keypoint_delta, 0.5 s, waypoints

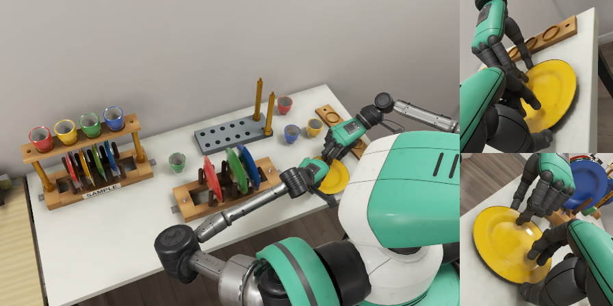R 340 1080 802, -23 97 -11, -85 -26 -46, 30, tips 15 24 124, 23 69 126, 6 69 125, -10 40 66, -21 39 59. L 277 1083 709, 15 98 17, -59 22 -78, 17, tips 15 -24 124, 15 -69 125, 6 -44 75, -10 -40 66, -21 -39 60. Base. Camera 1946, 1 80 60, 100 -2 0

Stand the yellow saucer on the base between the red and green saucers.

R498500498496499498503501502t500500500i500500500m500500501r500500500l500500500 L479506474543484556542459555t500499500i500500500m500500500r500500500l500500500 B500500500
